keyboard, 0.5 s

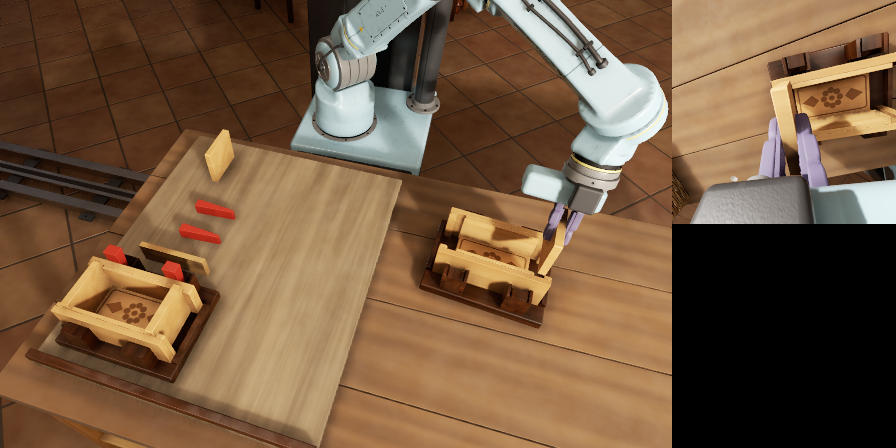R 330 540 412, -14 94 -32, -92 0 39, 11. Camera 689, 0 78 62, 100 0 0

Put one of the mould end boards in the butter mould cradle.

> d3 f21 w6 q1 x11
